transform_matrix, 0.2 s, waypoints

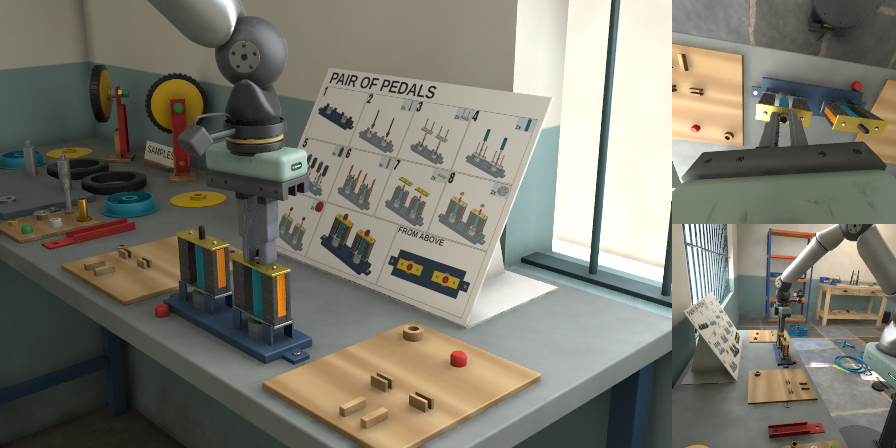R 487 -271 874, 0 0 -100, -24 97 0, 13. Camera -54 -1015 1196, 63 71 -30, 75 -67 -1
matrix: -0.972 -0.235 0.000 0.487 -0.235 0.972 0.003 -0.271 -0.001 0.003 -1.000 0.874; gripper: 0.013

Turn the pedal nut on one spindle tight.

matrix: -0.970 -0.244 0.000 0.487 -0.244 0.970 0.003 -0.271 -0.001 0.003 -1.000 0.873; gripper: 0.023
